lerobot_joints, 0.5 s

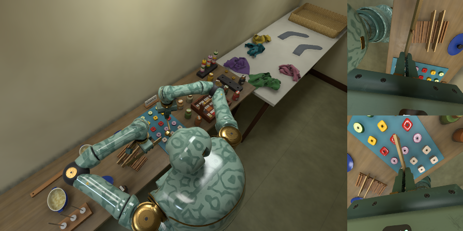R joints 98 44 -81 114 136 -122 -38, 438 -182 1055, 1 0 -100, -50 -87 -1, 4. L joints 107 24 -81 122 145 -119 50, 338 59 1087, -1 1 -100, 100 0 -1, 4. Torso joints 327. Base. Camera -43 232 1958, 41 -41 -82, -68 -74 2
{"right_j1.pos": 98.5, "right_j2.pos": 44.2, "right_j3.pos": -80.5, "right_j4.pos": 113.6, "right_j5.pos": 136.5, "right_j6.pos": -122.3, "right_j7.pos": -37.9, "right_grip.pos": 3, "left_j1.pos": 106.7, "left_j2.pos": 24.4, "left_j3.pos": -81.4, "left_j4.pos": 122.2, "left_j5.pos": 144.8, "left_j6.pos": -118.7, "left_j7.pos": 49.7, "left_grip.pos": 4, "t1.pos": 327.1, "forward.pos": 0.0, "left.pos": 0.0, "turn_left.pos": 0.0}

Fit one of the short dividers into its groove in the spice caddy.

{"right_j1.pos": 94.0, "right_j2.pos": 66.5, "right_j3.pos": -72.4, "right_j4.pos": 120.2, "right_j5.pos": 142.3, "right_j6.pos": -128.8, "right_j7.pos": -69.1, "right_grip.pos": 0, "left_j1.pos": 106.2, "left_j2.pos": 2.1, "left_j3.pos": -83.3, "left_j4.pos": 104.4, "left_j5.pos": 139.3, "left_j6.pos": -116.2, "left_j7.pos": 52.3, "left_grip.pos": 0, "t1.pos": 327.0, "forward.pos": 0.0, "left.pos": 0.2, "turn_left.pos": 0.0}
